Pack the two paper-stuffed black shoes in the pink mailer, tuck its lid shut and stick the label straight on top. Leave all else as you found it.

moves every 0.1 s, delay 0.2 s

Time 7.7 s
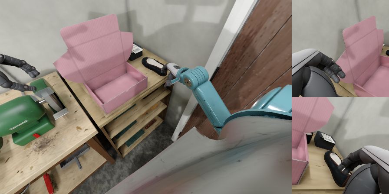C551 R531610367469591528492468595072t515504624i521590626m504590625e584602273 L413562315540587529531517406041t515481624i521425626m504425625e382563218 E466552

R559497468497503509500
R551492465497503509500
R542489466497503509500
R532489470498502508500
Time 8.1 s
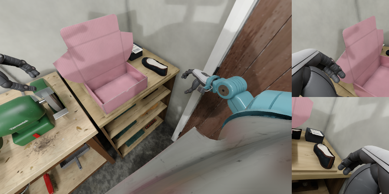C551 R555608354458587526499471596072t515504624i521590626m504590625e599591252 L413562315540587529531517406041t515481624i521425626m504425625e382563218 E466552

R522492477498501506500
R512495487
hold
hold
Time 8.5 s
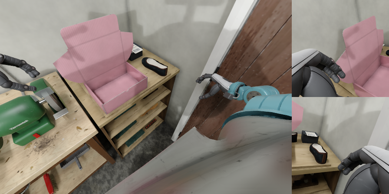C551 R565604344451584525504474596072t515504624i521590626m504590625e603582239 L413562315540587529531517406041t515481624i521425626m504425625e382563218 E466552

R499501500
hold
hold
B501500501
B505500508
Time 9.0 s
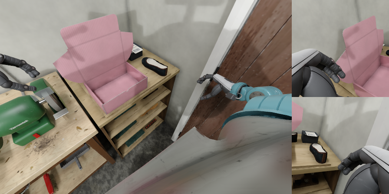C551 R565604344451584524504474596072t515504624i521590626m504590625e603581239 L413562315539587529531517406041t515481624i521425626m504425625e382563218 E466552

B513500521
B523500537
B532501550
B539501560
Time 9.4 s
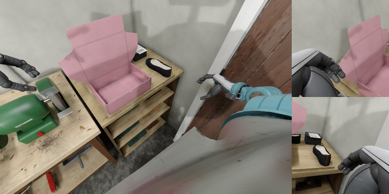C551 R565604344451584525504474596072t515504624i521590626m504590625e602582240 L413562315539587529531518407041t515481624i521425626m504425625e382563219 E466552

B543501567
B545502570
B544502570
B541502565
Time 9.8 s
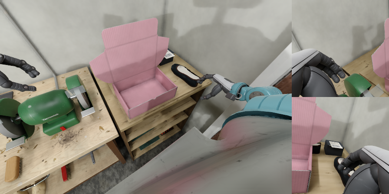C551 R565605344451584524504474597072t515504624i521590626m504590625e603581239 L413562315539587529531517407041t515481624i521425626m504425625e382563218 E466552

B536501557
B530501547
B521500534
B512500519
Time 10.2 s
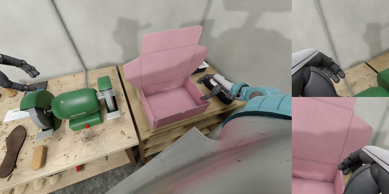C551 R565605344451584524503474597072t515504624i521590626m504590625e603581239 L413562315540587529531517406041t515481624i521425626m504425625e382563218 E466552

hold
hold
hold
hold
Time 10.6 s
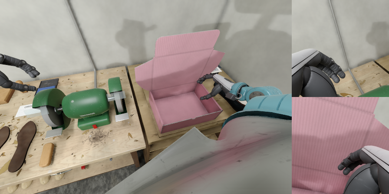C551 R565604344451584524504474597072t515504624i521590626m504590625e603581239 L413562315540587529531517406041t515481624i521425626m504425625e382563218 E466552

hold
hold
hold
R515500506500503500500
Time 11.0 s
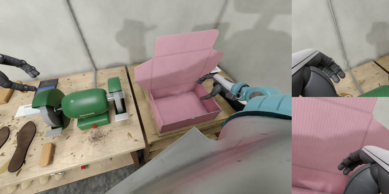C551 R565605344451584524504474597072t515504624i521590626m504590625e603581239 L413562315539587529531517406041t515481624i521425626m504425625e382563218 E466552

R532501514500507500500
R549502522500511500500
R557502526500513500500
R551501523500511500500
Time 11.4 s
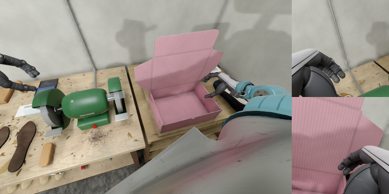C551 R577605349453584528512474596072t515504624i521590626m504590625e605581241 L413562315539587529531517406041t515481624i521425626m504425625e382563218 E466552

R536501516500508500500
R519500508
hold
R501500500
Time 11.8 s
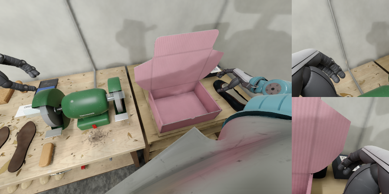C551 R593605357456584533523474594072t515504624i521590626m504590625e607580246 L413562315539587529531517406041t515481624i521425626m504425625e382563218 E466552

R500500500500501500500
hold
hold
hold
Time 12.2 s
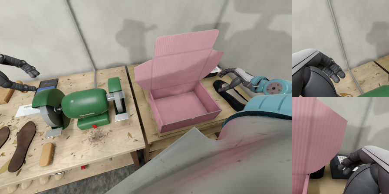C551 R593605357457584534524474594072t515504624i521590626m504590625e607580246 L413562315539587529531517406041t515481624i521425626m504425625e382563218 E466552

R505502499500506500500
R512504498500512500500
R517506498500517500500
R521507498499521501500
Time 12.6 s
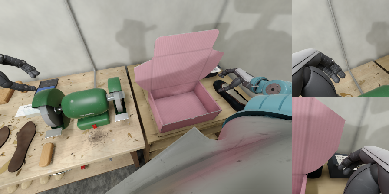C551 R595606357460584537532474591072t515504624i521590626m504590625e605582245 L413562315539587529531517406041t515481624i521425626m504425625e382563218 E466552

R524509498499524501500
R525509498499525501500
R525509498499526501500
R525509498499526500500
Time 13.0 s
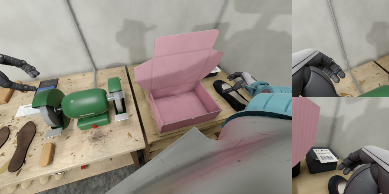C551 R607610356474584549564477574072t515504624i521590626m504590625e595592244 L413562315539587529531517406041t515481624i521425626m504425625e382563218 E466552

R525509498499526500500
R524508498499525500500
R523508499499524500500
R521507499499522500500
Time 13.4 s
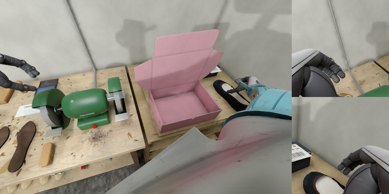C551 R617613356490584554584478550072t515504624i521590626m504590625e582602251 L413562315539587529531517406041t515481624i521425626m504425625e382563218 E466552

R517506500499517500500
R512504500499512500500
R507503500499507500500
hold
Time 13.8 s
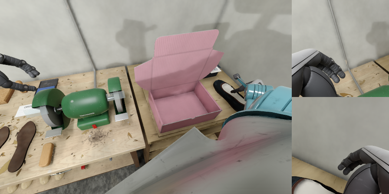C551 R624616355504584553594479527072t515504624i521590626m504590625e574607259 L413562315539587529531517406041t515481624i521425626m504425625e382563218 E466552

R500500500
hold
hold
R499512501
R498524503e493502497
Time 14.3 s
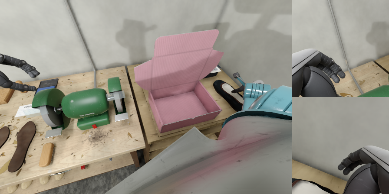C551 R625616355505585553595479525072t515504624i521590626m504590625e574607260 L413562315539587529531517406041t515481624i521425626m504425625e382563218 E466552

R497534505e490503498
R497536505e488504500
R497530504e490503501
R498519502e494502501
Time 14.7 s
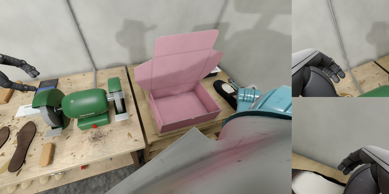C551 R624628357505585553595479525072t515504624i521590626m504590625e570608259 L413562315539587529531517406041t515481624i521425626m504425625e382563218 E466552

R499508501e497501501
Re499500501
R500500500
hold
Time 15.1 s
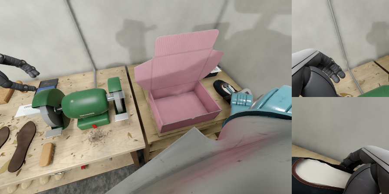C551 R623633358505585553595479525072t515504624i521590626m504590625e568609260 L413562315539587529531517406041t515481624i521425626m504425625e382563218 E466552

hold
hold
hold
R501500500
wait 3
Rt500505500i500495500m500494500
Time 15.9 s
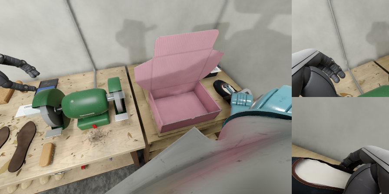C551 R624633358505585553595479525072t515504624i521590626m504590625e568609260 L413562315539587529531517406041t515481624i521425626m504425625e382563218 E466552

Rt500511500i500490500m500489500
Rt500512500i500489500m500488500
Rt500498500i500489500m500488500
Ri500501500m500488500
Rt501516499i500493499m500498499
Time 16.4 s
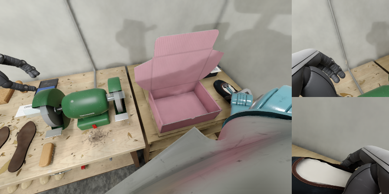C551 R624633358505585553595479525055t515509625i521581626m504578626e568609260 L413562315539587529531517406041t515481624i521425626m504425625e382563218 E466552

Rt502537493i499483496m500497497
Rt504548487i499475494m500492496
R501500500500501500500t504543488i499474494m500488497
Rt504542486i500469492m501483496
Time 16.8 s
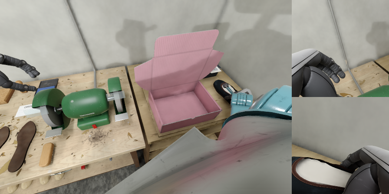C551 R624633358505585553595479525050t515514624i521580625m504577625e568609260 L413562315539587529531517406041t515481624i521425626m504425625e382563218 E466552

R500492498i500469492
R500478496
R498462493500497500500
R495451489500492500500e524491485
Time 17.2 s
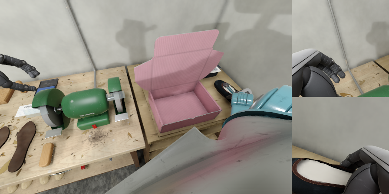C551 R624630357505585553595479524045t514516624i522577625m505575625e569608259 L413562315539587529531517406041t515481624i521425626m504425625e382563218 E466552

R490453485500485500500e532485474
R484465483500477500500
R480476482500473500500
R477481482501471500500
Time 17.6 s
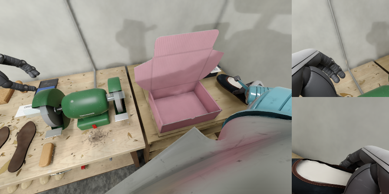C551 R619612351495585553588479543045t514516624i522577625m505575625e580603250 L413562315539587529531517406041t515481624i521425626m504425625e382563218 E466552

R474485484501471500500t506541486
R470488487501471501500
R462491491501471501500
R453495494501471500500
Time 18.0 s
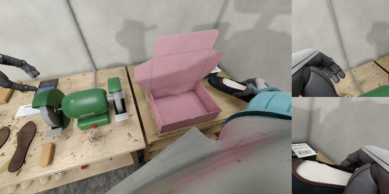C551 R608606345474585546563479574045t514516624i522577625m505574625e592590235 L413562315539587529531517406041t515481624i521425626m504425625e382563218 E466552

R446498497501471500500
R443500498502472500500
R441500500502472500500e507501512
R439501503501472500500e505509522
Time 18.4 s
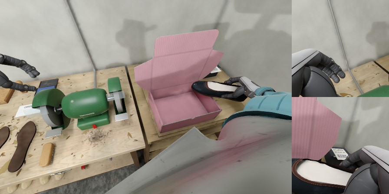C551 R586605342458585533528477593045t514516624i522577625m505574625e599581232 L413562315539587529531517406041t515481624i521425626m504425625e382563218 E466552

R440501509500475501500
R445502514500481501500t507541486m499486496
R454504515500487500500
R464503514499491500500
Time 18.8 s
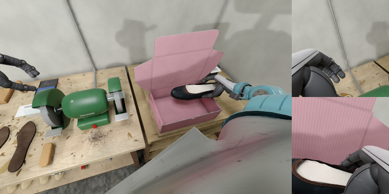C551 R561605344449584517495477597045t515516624i522577625m505574625e602585243 L413562315539587529531517406041t515481624i521425626m504425625e382563218 E466552

R477502509499494500500
R490500504
hold
R500499500
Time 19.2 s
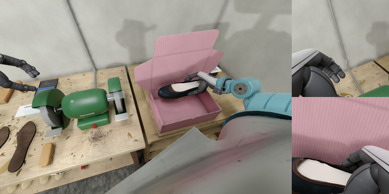C551 R550606348448585512485478596044t516516624i522577625m504574625e603587253 L413562315539587529531517406041t515481624i521425626m504425625e382563218 E466552

hold
hold
hold
R499510502501499501500
R497523505502498501500
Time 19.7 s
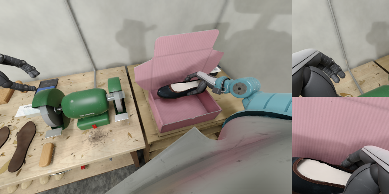C551 R550606348448585512486478596044t516516624i522577625m504574625e602587253 L413562315539587529531517406041t515481624i521425626m504425625e382563218 E466552

R496536506504498501500
R497544505505499501500t504541485m501488496
R499543502505499501500
R500536500504500500500
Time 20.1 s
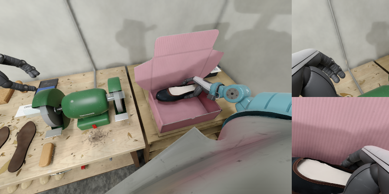C551 R549620351446583515484473595044t516516624i522577625m504574625e599591252 L413562315539587529531517406041t515481624i521425626m504425625e382563218 E466552

R500525499502500500500
R500514499
R500505500
Rt503541486
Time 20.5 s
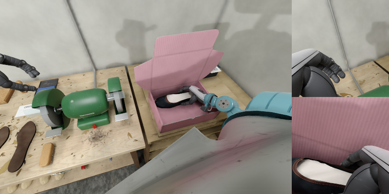C551 R549632351446582517483469594044t516516624i522577625m504574625e597592251 L413562315539587529531517406041t515481624i521425626m504425625e382563218 E466552

hold
hold
Rt502522496i499486498m500493499
R500497500t501500500i500500501m500499500
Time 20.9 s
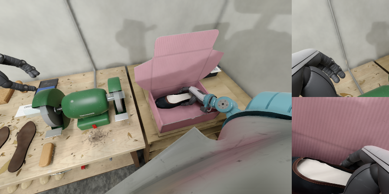C551 R548632351446582517483469594044t515516624i522577625m504574625e597593251 L413562315539587529531517406041t515481624i521425626m504425625e382563218 E466552

R501485499t501499500i500501500m500501500
R503471498t500500499i500501500m500501500
R506458498t500500499i500501499m500502499
R511451499i500502500m500502500
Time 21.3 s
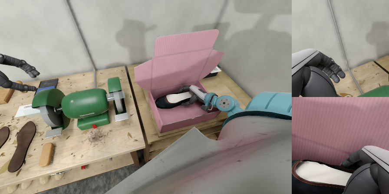C551 R549626350446582517483469594051t516512624i522579626m504576625e598591251 L413562315539587529531517406041t515481624i521425626m504425625e382563218 E466552

R526458503498501499500t500493500i500508500m500508500e517483502
R543471508497502499500t500492500i500510500m500510500
R554485512497502499500t500495501i500506500m500507500
R559494513497502499500i499500500
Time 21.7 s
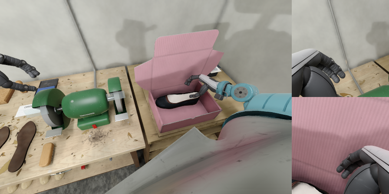C551 R560609352447583516484471595062t516508624i522587626m504583625e605584252 L413562315540587529531517406041t515481624i521425626m504425625e382563218 E466552

R561498514496503499500
R561498514496503498500t499501500
R560498515496503498500
R557499518496502498500
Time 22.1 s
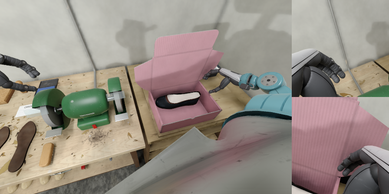C551 R585607357449585514487477596065t516506625i521587626m504586625e610579257 L413562315539587529531517406041t515481624i521425626m504425625e382563218 E466552

R547501531497500499500
R533502544498498499500
R511503554500495500500
R493504558501493501500
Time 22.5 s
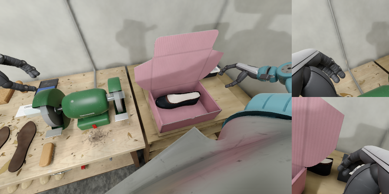C551 R604607370449586510487481597065t515507624i521587626m504586625e613574274 L413562315539587529531517406041t515481624i521425626m504425625e382563218 E466552

R485504554502493501500
R485504547502494500500e480483558
R488504536502496500500e481483547
R493502527501498500500e479486539
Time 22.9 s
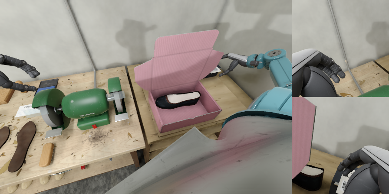C551 R600609391447584506477479595065t515507624i521587626m504586625e606568301 L413562315539587529531517406041t515481624i521425626m504425625e382563218 E466552

R495501519501498500500e479489532
R497500511e486492519
hold
hold
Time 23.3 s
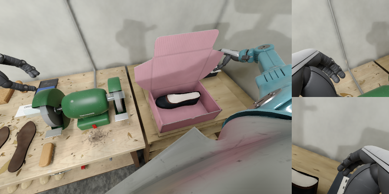C551 R597609400446584506474477594065t515507624i521587626m504586625e599563314 L413562315539587529531517406041t515481624i521425626m504425625e382563218 E466552

hold
hold
hold
hold
R499500500
